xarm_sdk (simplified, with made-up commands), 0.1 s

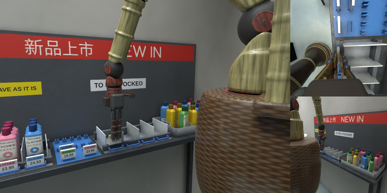R 544 91 75, 0 0 -100, 91 -41 0, 8. Base. Camera -35 662 368, 58 -80 -16, -81 -59 0
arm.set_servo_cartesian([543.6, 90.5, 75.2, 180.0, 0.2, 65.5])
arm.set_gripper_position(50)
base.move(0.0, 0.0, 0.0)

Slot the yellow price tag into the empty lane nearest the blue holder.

arm.set_servo_cartesian([543.6, 88.1, 75.6, 180.0, 0.2, 65.5])
arm.set_gripper_position(0)
base.move(-0.1, -0.2, 0.0)
